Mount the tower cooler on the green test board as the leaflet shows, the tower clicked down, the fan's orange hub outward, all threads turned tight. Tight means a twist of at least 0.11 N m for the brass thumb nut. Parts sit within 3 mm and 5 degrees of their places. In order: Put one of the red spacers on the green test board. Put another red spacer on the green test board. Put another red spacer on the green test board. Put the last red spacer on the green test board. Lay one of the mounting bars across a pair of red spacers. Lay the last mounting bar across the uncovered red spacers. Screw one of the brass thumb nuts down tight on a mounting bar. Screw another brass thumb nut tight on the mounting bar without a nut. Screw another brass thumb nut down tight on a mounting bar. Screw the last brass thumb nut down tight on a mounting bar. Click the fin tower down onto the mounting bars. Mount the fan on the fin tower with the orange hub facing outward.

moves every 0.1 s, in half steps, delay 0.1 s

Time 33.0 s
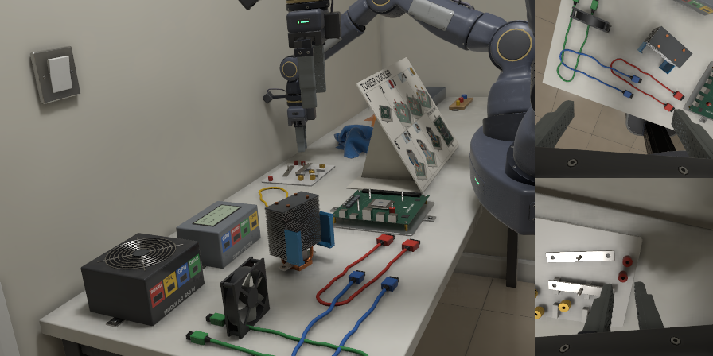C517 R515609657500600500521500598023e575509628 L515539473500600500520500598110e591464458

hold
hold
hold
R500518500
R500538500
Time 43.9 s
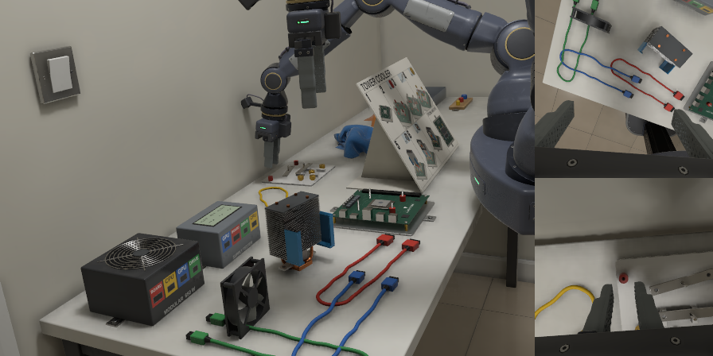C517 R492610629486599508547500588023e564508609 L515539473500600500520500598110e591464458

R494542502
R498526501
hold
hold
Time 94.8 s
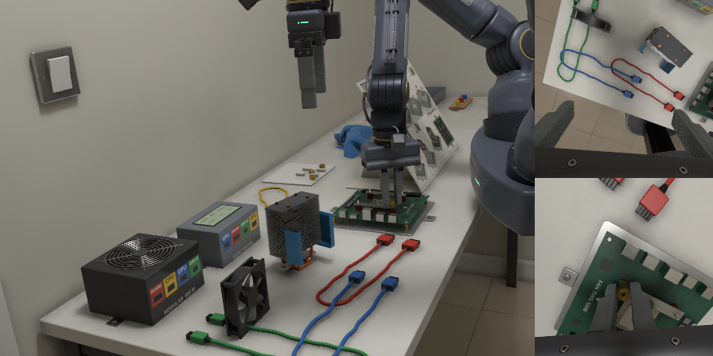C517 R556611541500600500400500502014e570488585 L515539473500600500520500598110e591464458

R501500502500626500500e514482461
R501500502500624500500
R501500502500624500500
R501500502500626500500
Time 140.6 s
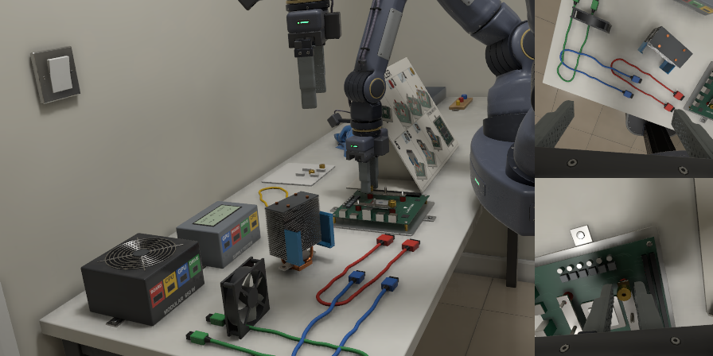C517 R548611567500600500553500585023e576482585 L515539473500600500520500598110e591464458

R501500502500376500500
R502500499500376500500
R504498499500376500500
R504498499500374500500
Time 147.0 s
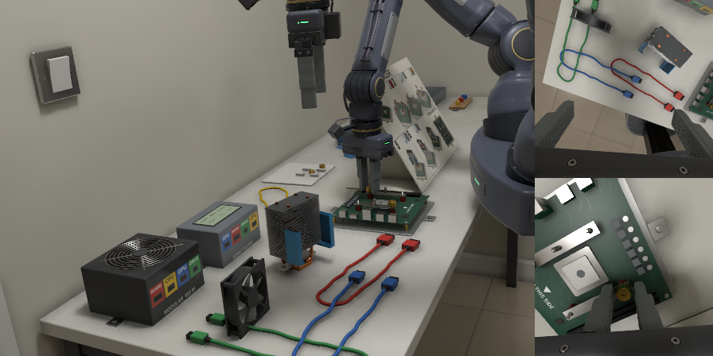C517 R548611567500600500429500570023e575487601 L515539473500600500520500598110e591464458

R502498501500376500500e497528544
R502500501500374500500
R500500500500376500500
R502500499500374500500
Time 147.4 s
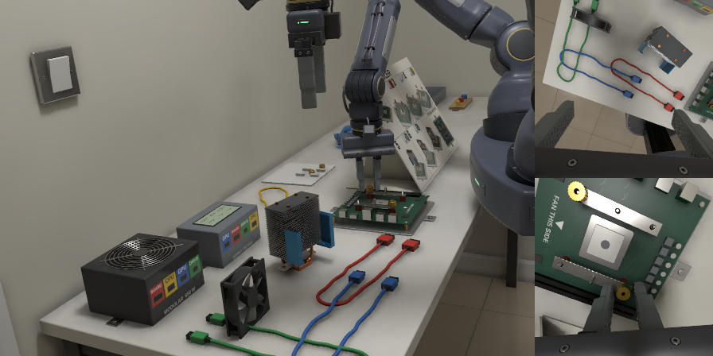C517 R548611567500600500401500489023e575492610 L515539473500600500520500598110e591464458

R502498499500376500500
R502500501500376500500
R502500501501382502487
R502498499501426502500
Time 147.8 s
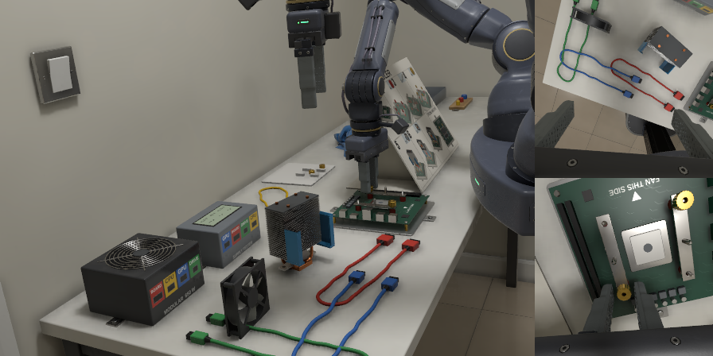C517 R548611567500600500447500415023e574497616 L515539473500600500520500598110e591464458

R502498499
R502500499500496500500
hold
hold
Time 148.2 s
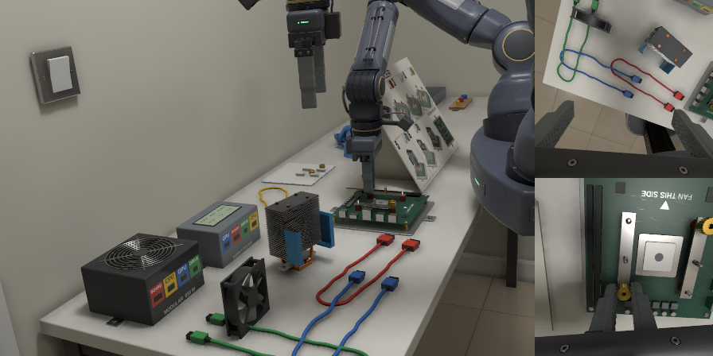C517 R548611567500600500467500406014e574498617 L515539473500600500520500598110e591464458

hold
R502500501500500500494
R502500501500500500504
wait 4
R502500501500550500500e499498496
R502500501500600500500
R502500501500624500500
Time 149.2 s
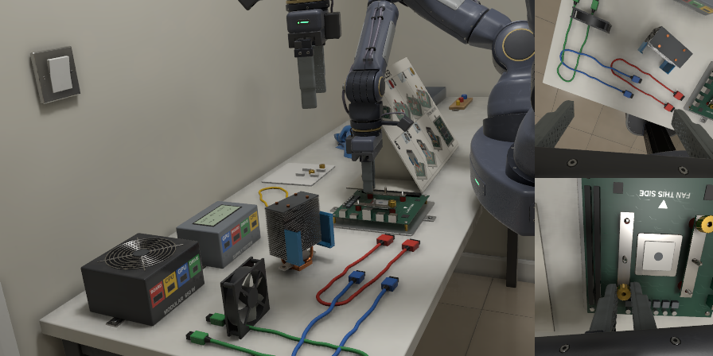C517 R548611567500600500456500410014e574498617 L515539473500600500520500598110e591464458

R502500501500626500500
R502498499500626500500
R502498499500624500500
R502498499500624500500
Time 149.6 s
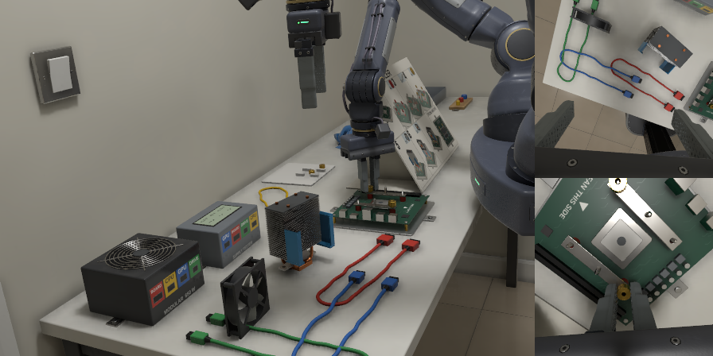C517 R548611567500600500402500478014e575493611 L515539473500600500520500598110e591464458

R502498499500624500500e500482471
R500498500500626500500
R500498500500626500500
R500498500501626502500
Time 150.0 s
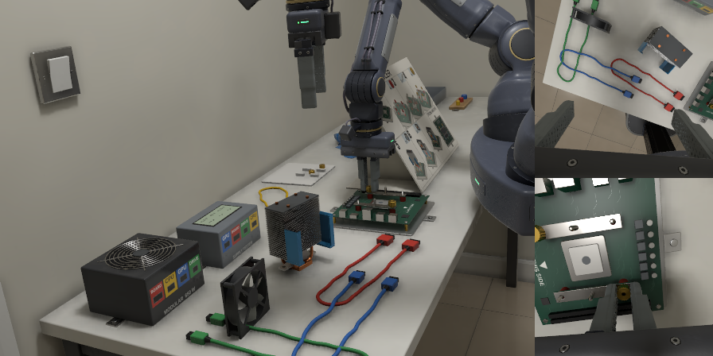C517 R548611567500600500422500562014e575489604 L515539473500600500520500598110e591464458

R500498500501624502500
R500498500501626502500
R501498502500624500500
R501498502500624500500
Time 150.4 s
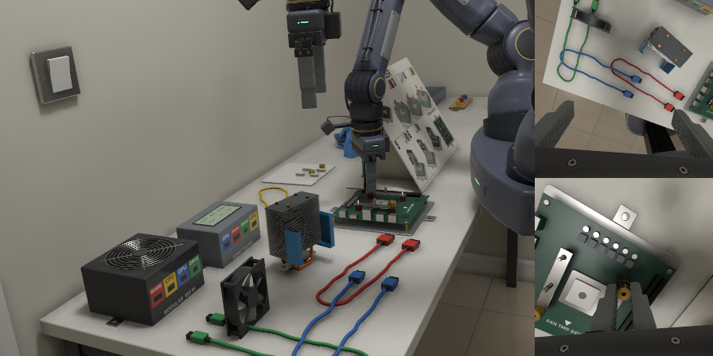C517 R548611567500600500500500600014e576484594 L515539473500600500520500598110e591464458

R501498502500624500500
R501498502501626502500e505488455
R501498502501626502500
R501498502500626500500
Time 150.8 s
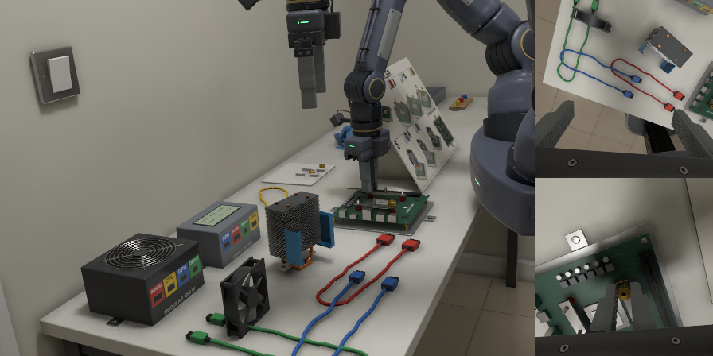C517 R548611567500600500577500563014e576482585 L515539473500600500520500598110e591464458

R501498502500624500500
R501498502500622500500
R501498502502626499500
R501498502502624499500
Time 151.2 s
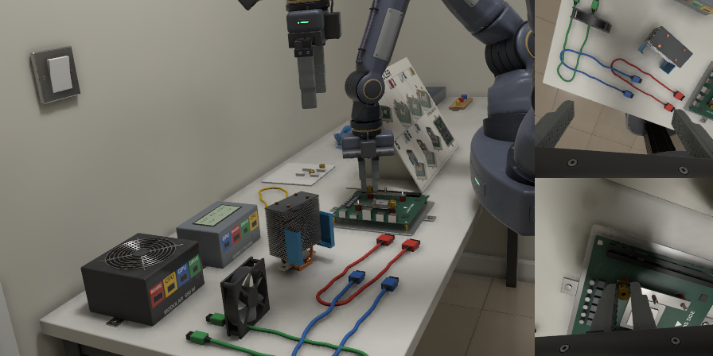C517 R548611567500600499598500479014e577480575 L515539473500600500520500598110e591464458

R502498501500618500510e505500457
R502498501501576502509
hold
hold
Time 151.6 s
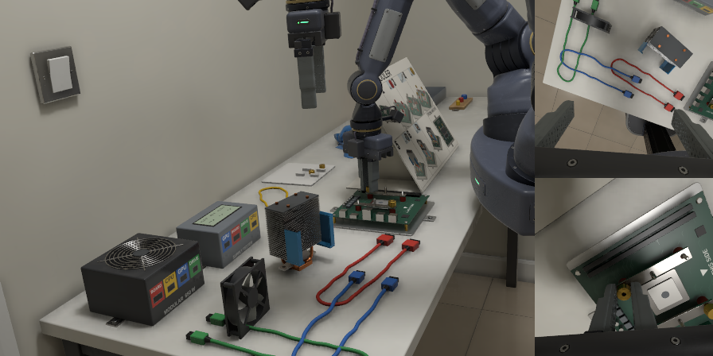C517 R548611567500600500555500417022e578480567 L515539473500600500520500598110e591464458

R502500501500492500500
R502500501500452500500
R502500501500408500500
R502498501500384500500e494502547
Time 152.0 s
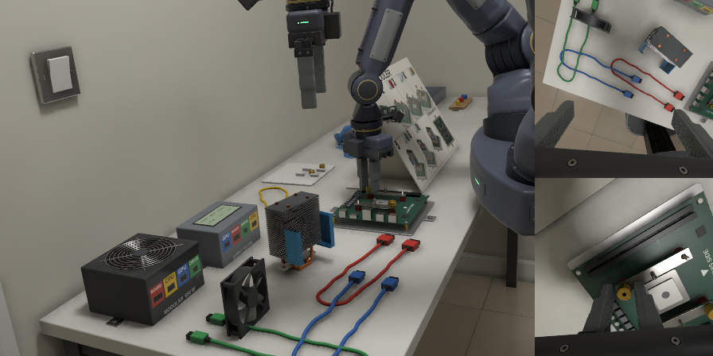C517 R548611567500600500565500424023e578480568 L515539473500600500520500598110e591464458

R502498501500378500500
R502498501500380500500
R502498499500378500500
R502500499500382500500e493508550
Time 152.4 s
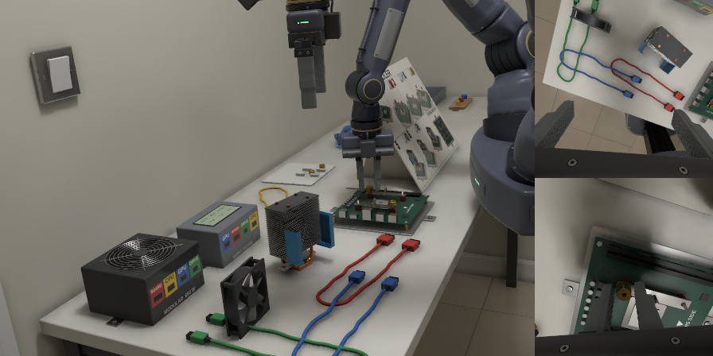C517 R548611567500600500600500499023e577480577 L515539473500600500520500598110e591464458

R502500501500378500500
R501500502500378500500
R502498501500380500500
R502498499500380500500
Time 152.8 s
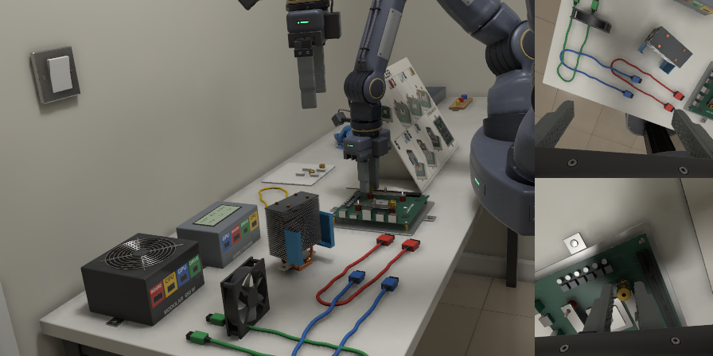C517 R548611567500600500566500575023e576482587 L515539473500600500520500598110e591464458

R502498501500380500500
R502500499500380500500e495520549
R502500501500382500500
R502500501500378500500
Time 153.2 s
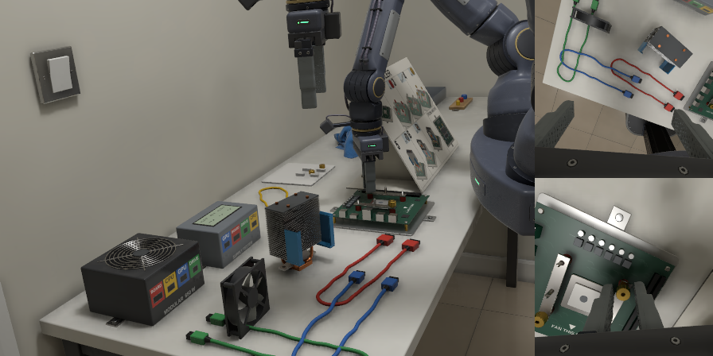C517 R548611567500600500486500599023e575485596 L515539473500600500520500598110e591464458

R502498499500380500500
R502498499501380502500
R502500499501388502487
R502500501500428500500
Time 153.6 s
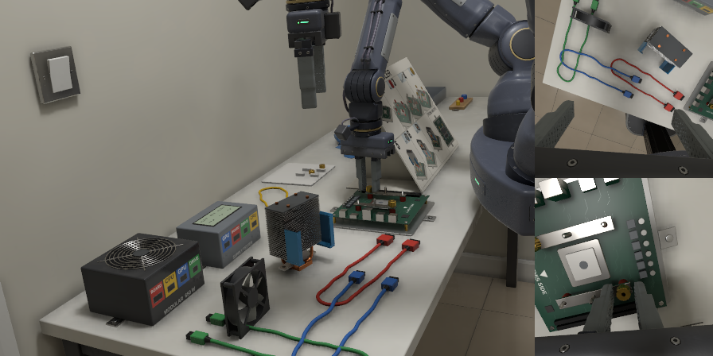C517 R548611567500600500415500553023e575489605 L515539473500600500520500598110e591464458

R502500499500472500500
hold
R502498499500500500500
hold
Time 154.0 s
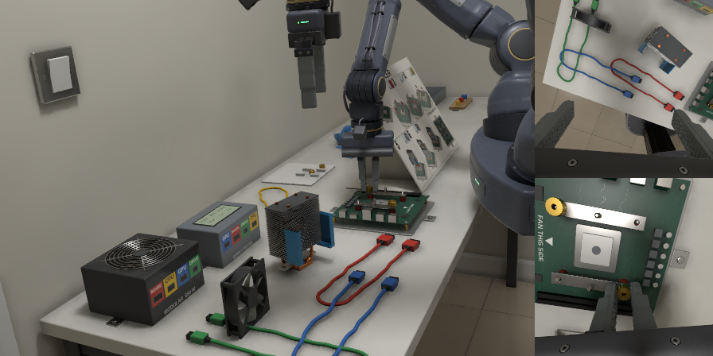C517 R548611567499600500403499523014e575491607 L515539473500600500520500598110e591464458

hold
R500498500500500500495
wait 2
R500498500500542500500
R500498500500584500500e501488481
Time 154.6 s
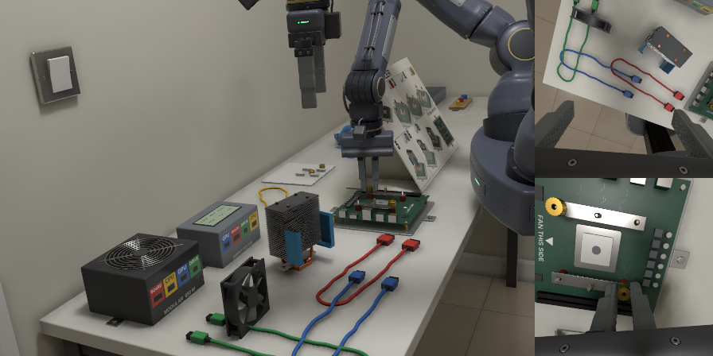C517 R548611567500600500403500523014e575491607 L515539473500600500520500598110e591464458

R500498500500604500500
R500498500501604502500
R500498500501606502500
R501498502500606500500
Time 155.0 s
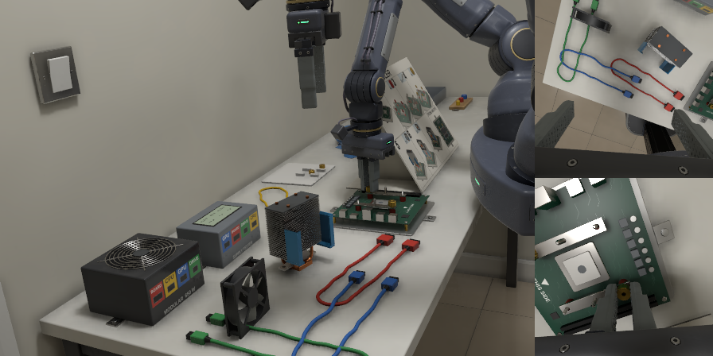C517 R548611567500600500436500577014e575488602 L515539473500600500520500598110e591464458

R501498502500604500500
R501498502501604502500
R501498502501606502500e503486464
R501498502500604500500
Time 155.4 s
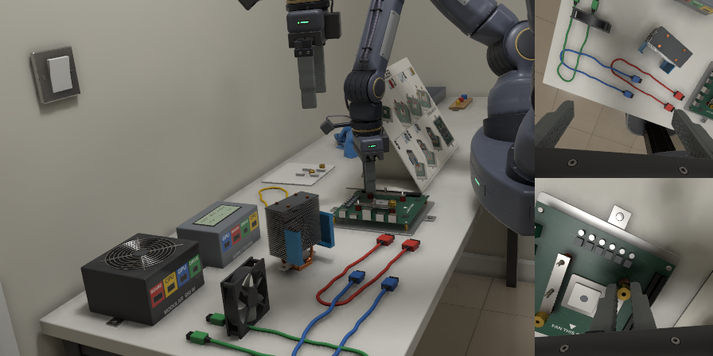C517 R548611567500600500507500600014e576484594 L515539473500600500520500598110e591464458

R501498502500602500500
R501498502501604502500
R501498502501606502500
R501498502500604500500
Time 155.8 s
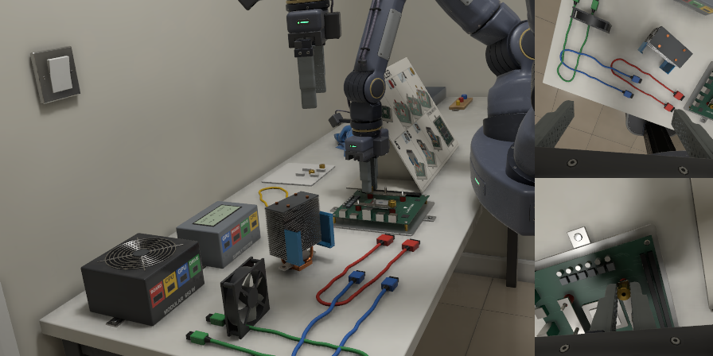C517 R548611567500600500572500569014e576482586 L515539473500600500520500598110e591464458

R501498502500602500500
R501498502500598500500
R501498502501576502500
R502498501500500500500
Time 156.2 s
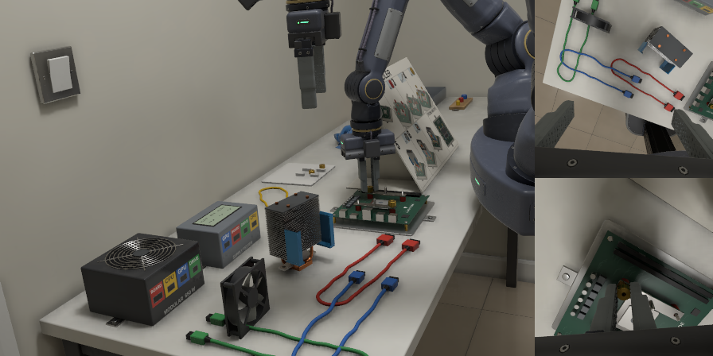C517 R548611567500600499600500503014e577481578 L515539473500600500520500598110e591464458

hold
hold
hold
hold
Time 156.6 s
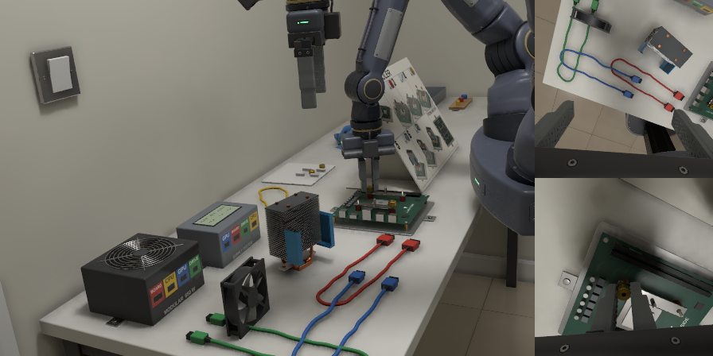C517 R548611567500600499600500502014e577481578 L515539473500600500520500598110e591464458

R502500499500502500500
R502500499500516500500
R502500499500528500500
R502500501500524500500
hold
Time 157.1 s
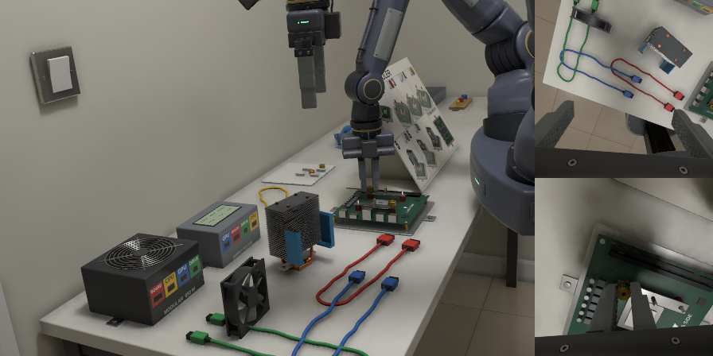C517 R548611567500600499600500493014e577480577 L515539473500600500520500598110e591464458

hold
R502500501500502500510
hold
hold
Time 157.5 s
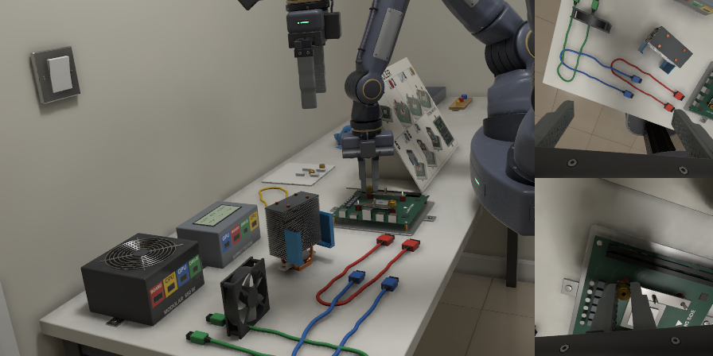C517 R548611567500600499599500488014e577480576 L515539473500600500520500598110e591464458

hold
hold
hold
R500482500
R499466502500496500500
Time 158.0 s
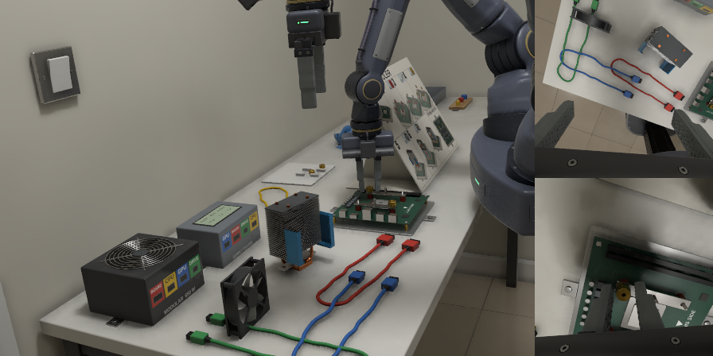C517 R548611567500600499599500487024e577481576 L515539473500600500520500598110e591464458

R485458514501478502500
R467460530501456502500
R441462549500426500500
R422464563500404500500
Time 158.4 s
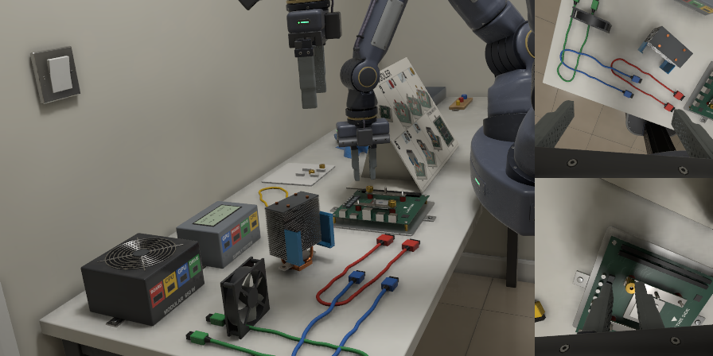C517 R544604570500600500600500503024e581477581 L515539473500600500520500598110e591464458

R412462572500390500500
R413464575501386502500
R419472582501382502500
R433484589501380502500
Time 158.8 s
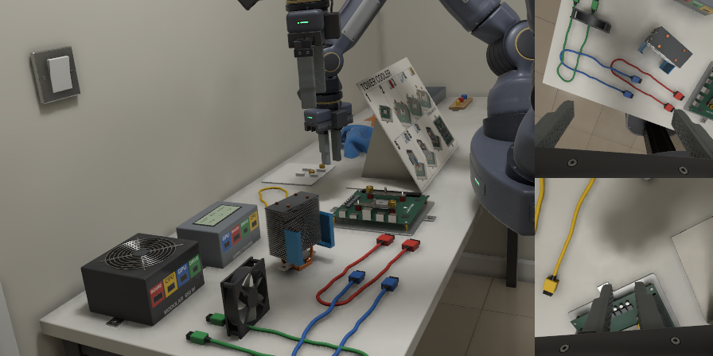C517 R527596584500600500571500571024e580482599 L515539473500600500520500598110e591464458

R457506601502376501500
R486526609502380501500e504550584
R504540613500382500500
R510544613500388500500
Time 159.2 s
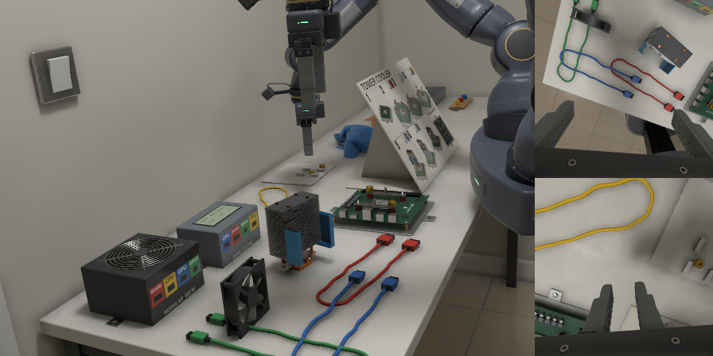C517 R517597604500600500492500600024e579491615 L515539473500600500520500598110e591464458

R513546610501390502500
R514542604501396502500
R510530576500422500500
R507518548502450499500
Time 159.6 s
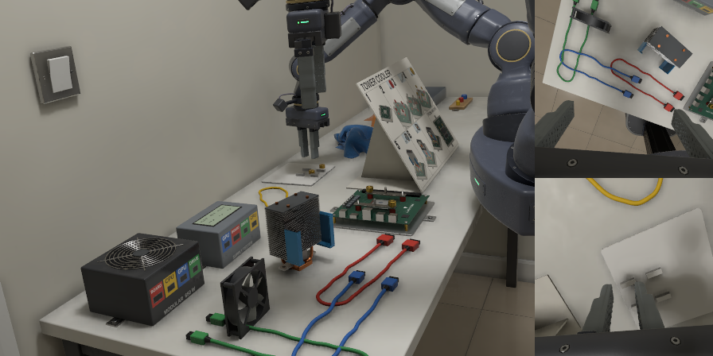C517 R519606627500600499424500565024e583502631 L515539473500600500520500598110e591464458

R504508522502476501500
R502502506501492502500
hold
hold
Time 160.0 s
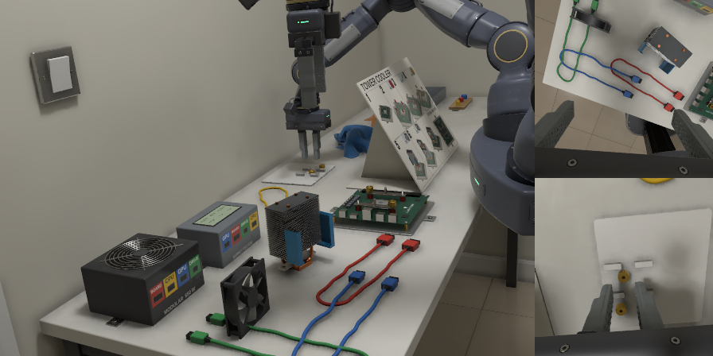C517 R520609634500600500411500546024e584505634 L515539473500600500520500598110e591464458

hold
hold
R501498498
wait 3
R504518499
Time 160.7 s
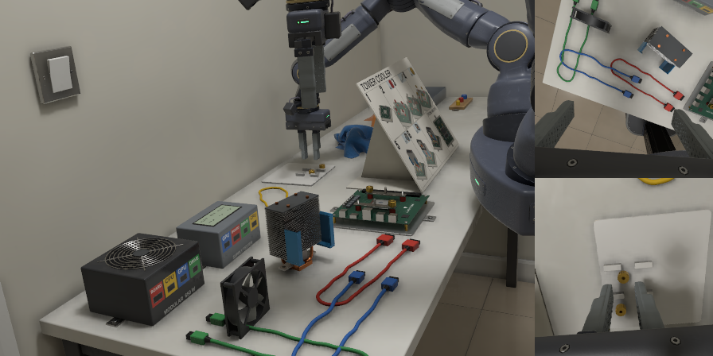C517 R519609634499600500411500546024e584505634 L515539473500600500520500598110e591464458

R504538499
R504548499
R501544502
R502528499
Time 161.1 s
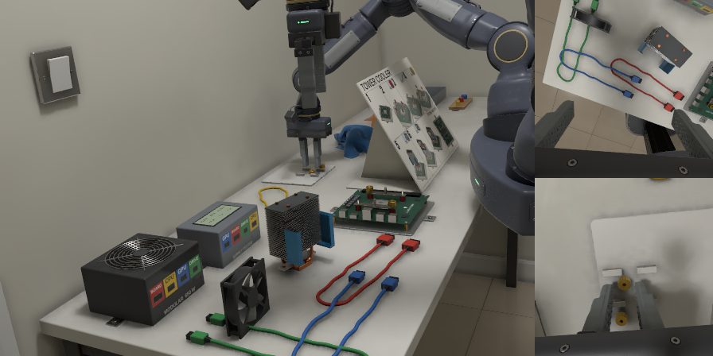C517 R520616633500600500411500546024e582509635 L515539473500600500520500598110e591464458

hold
hold
R502496499500500500486
hold
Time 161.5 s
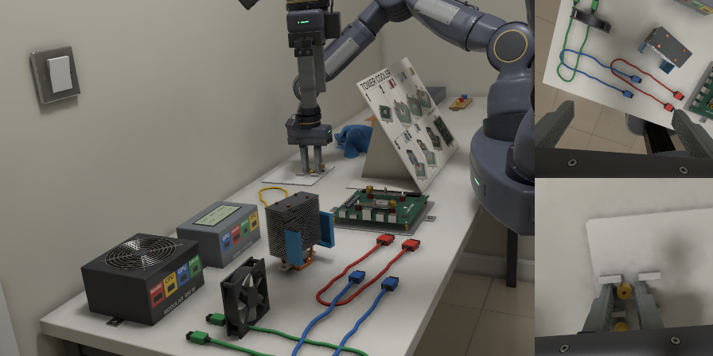C517 R520619634499600500411500547024e581511635 L515539473500600500520500598110e591464458

hold
hold
hold
hold
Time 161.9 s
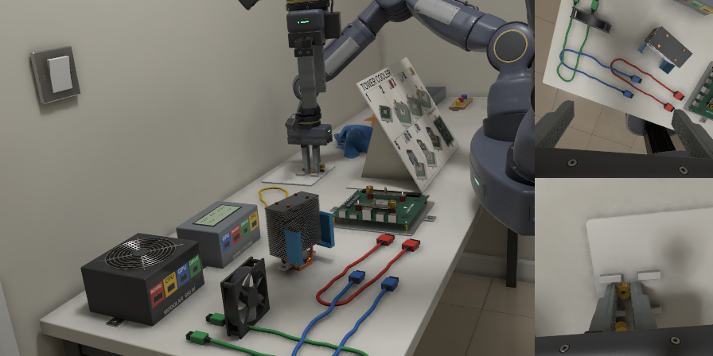C517 R520619634500600500411500547015e581511635 L515539473500600500520500598110e591464458

hold
R502498499500500500494
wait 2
R502482499
R501462498
R502438491500496500500
R503426481502488499500
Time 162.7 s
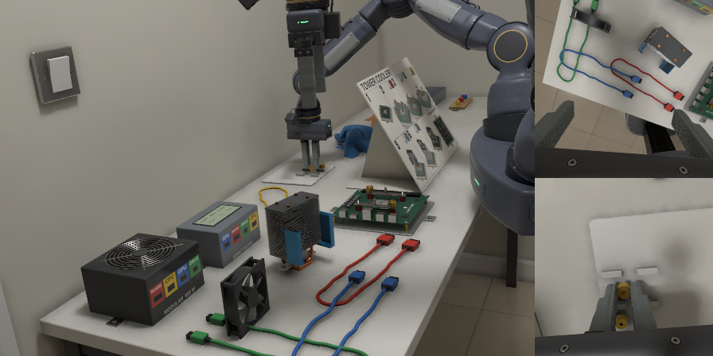C517 R520614633500600500411500546014e582509635 L515539473500600500520500598110e591464458

R505438451502472499500
R509466417500454500500e502476485
R512486389500440500500e493484481
R514494376500432500500e483490476
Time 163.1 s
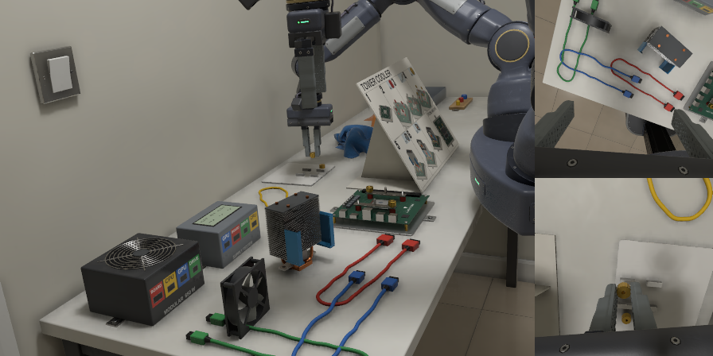C517 R521604621500600500403500524014e585501631 L515539473500600500520500598110e591464458

R515498372499430498500
R517500371499428498500
R532500380500428500500
R549498383498424501500
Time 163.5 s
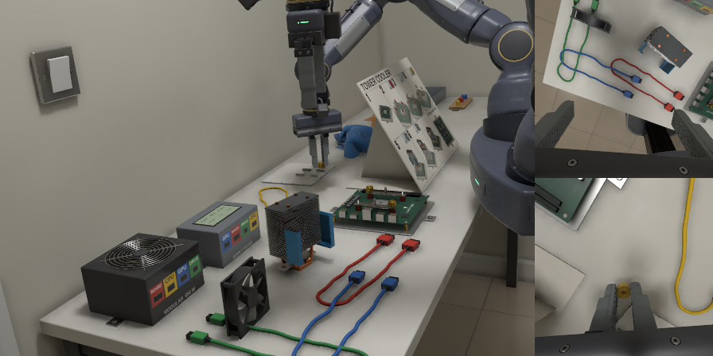C517 R524604595500600501404500473014e580499625 L515539473500600500520500598110e591464458

R573498402498426501500
R592498413498426501500
R602498425500430500500e505482488
R604500426499430498500
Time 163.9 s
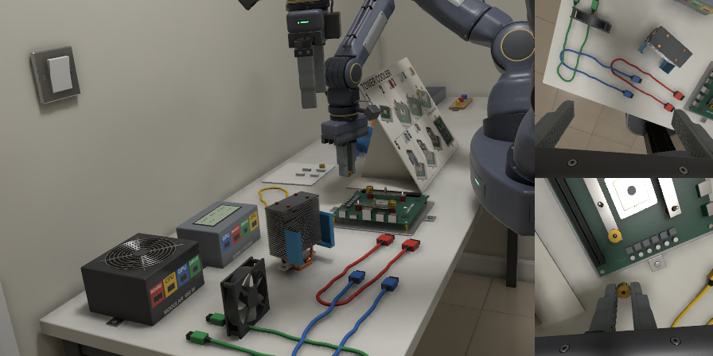C517 R540604575499600500431500428014e579495620 L515539473500600500520500598110e591464458

R603500429499432498500
R594502435500438500500
R574508451500452500500
R547514469499470498500
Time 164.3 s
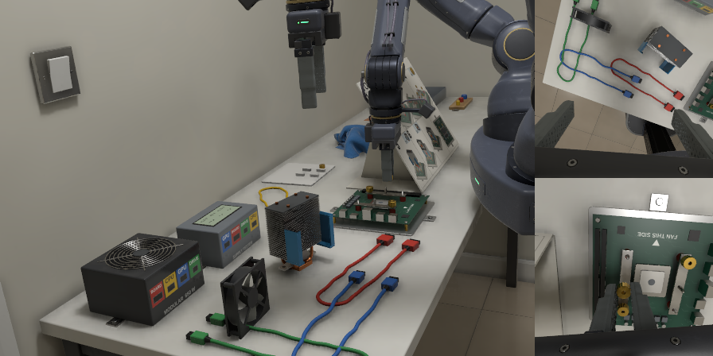C517 R560604561499600500472500404014e578492615 L515539473500600500520500598110e591464458

R523510486499486498500
R509504495
hold
hold
hold
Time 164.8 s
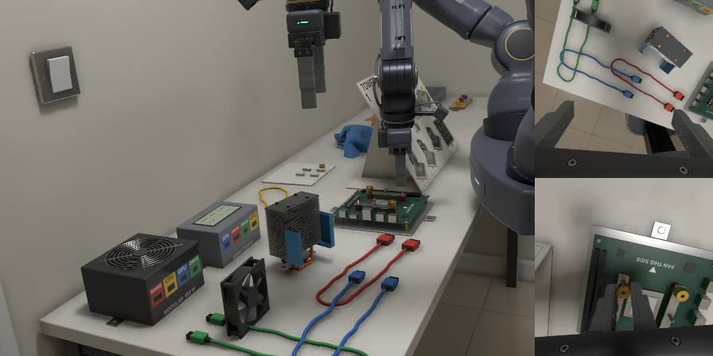C517 R564606558500600500481500402014e576493613 L515539473500600500520500598110e591464458

hold
hold
R501500502
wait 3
R502500499
R502506499500498500500
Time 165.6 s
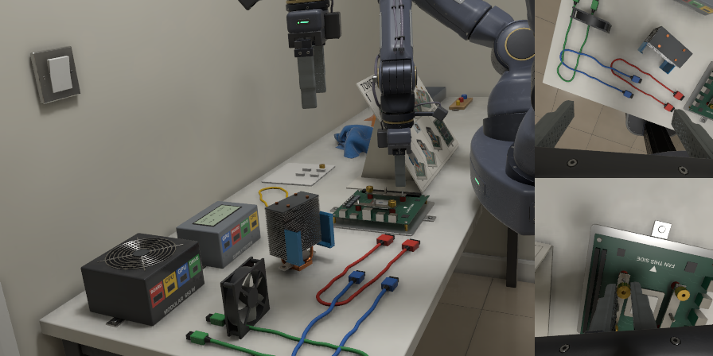C517 R564606558500600500481500402014e576493613 L515539473500600500520500598110e591464458

R502510499
R502512501
R502510501
R502510501
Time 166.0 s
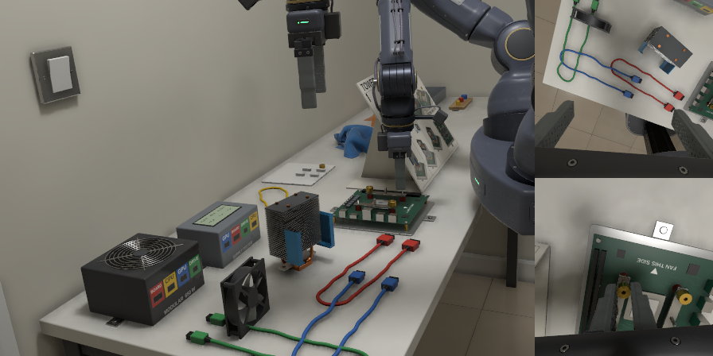C517 R564609558500600500481500402014e574494612 L515539473500600500520500598110e591464458

R502510499
R502512499
hold
R502498499
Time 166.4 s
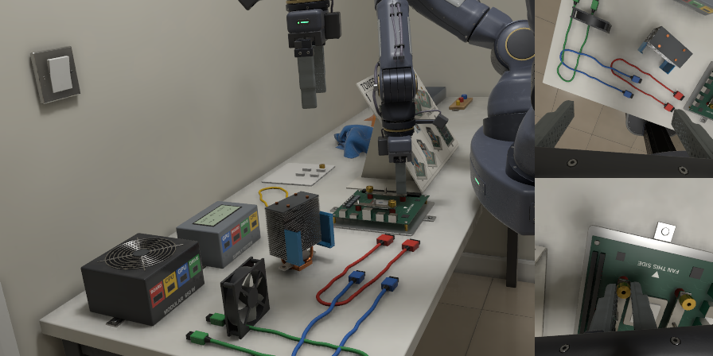C517 R564611558501600500481500402014e573496612 L515539473500600500520500598110e591464458

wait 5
R501498502501508502500
R501498502501550502500
R501498504500596500500
R503498503500620500500
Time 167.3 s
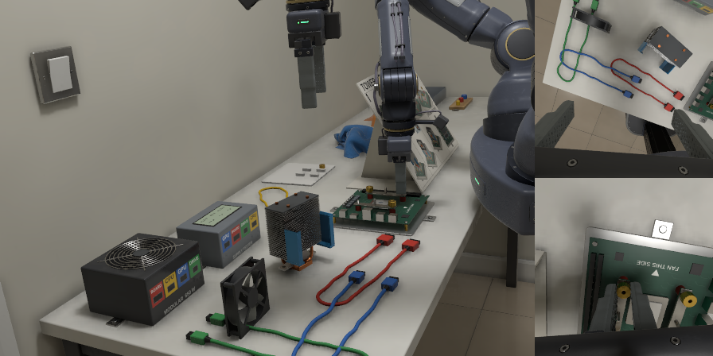C517 R564611558500600500469500405014e573495611 L515539473500600500520500598110e591464458

R503498503500624500500
R503498503500624500500e504482478
R502498501500626500500
R502498501502624499500
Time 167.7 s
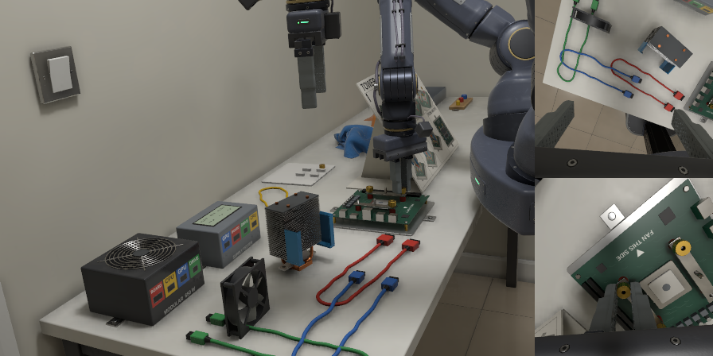C517 R564611559500600500407500464014e574491606 L515539473500600500520500598110e591464458

R502498501502626499500e505482472
R502498501500624500500
R502498499501624502500
R502498499500626500500
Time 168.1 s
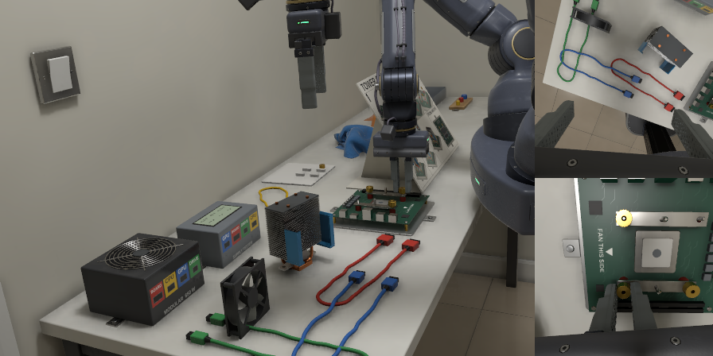C517 R565611559500600500413500549014e575487600 L515539473500600500520500598110e591464458

R502498499500628500500
R502498499500626500500e508482461
R502498499502626499500
R500498500502624499500
